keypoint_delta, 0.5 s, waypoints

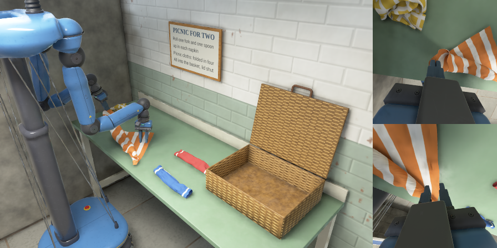R -279 885 1475, -7 99 -14, 100 7 -5, 24. L -543 779 1719, 23 95 21, 67 0 -74, 2. Base. Camera 1772, -1 47 88, 100 3 0

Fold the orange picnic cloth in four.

R508496557513504503510501531 L500500500503500497497500503 B500500500
